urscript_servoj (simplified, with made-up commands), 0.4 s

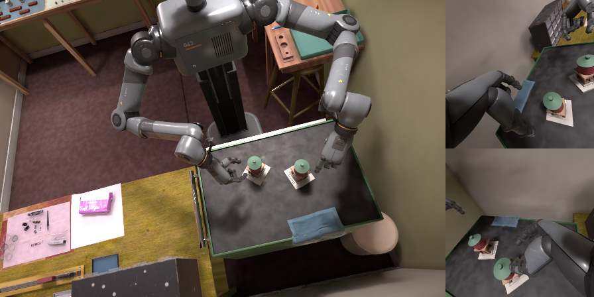R joints 26 46 -36 121 51 -61 78, 537 -27 197, -19 70 -69, 96 0 -27, 23, tips 16 19 124, 26 73 125, 6 44 75, -13 41 66. L joints 33 66 -25 106 79 -66 -2, 604 261 234, -4 -4 -100, -79 62 1, 57, tips 17 4 124, 28 -96 125, 6 -44 75, -13 -41 66. Torso joints 863. Base. Camera 872 -16 1167, -41 -5 -91, 25 95 -17
right: servoj([0.4552, 0.7943, -0.6310, 2.1128, 0.8968, -1.0672, 1.3698])
right: rq_move(195)
right: set_thumb([0.016, 0.019, 0.124])
right: set_index([0.026, 0.073, 0.125])
right: set_middle([0.006, 0.044, 0.075])
right: set_ring([-0.013, 0.041, 0.066])
left: servoj([0.5793, 1.1461, -0.4323, 1.8508, 1.3787, -1.1582, -0.0362])
left: rq_move(103)
left: set_thumb([0.017, 0.004, 0.124])
left: set_index([0.028, -0.096, 0.125])
left: set_middle([0.006, -0.044, 0.075])
left: set_ring([-0.013, -0.041, 0.066])
set_torso([0.863])
set_base([0.000, 0.000, 0.0000])

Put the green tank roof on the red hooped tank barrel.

right: servoj([0.4721, 0.8820, -0.5187, 1.9770, 1.1246, -1.0403, 1.1583])
right: rq_move(196)
right: set_ring([-0.013, 0.040, 0.066])
left: rq_move(104)
set_base([0.000, 0.000, -0.0001])
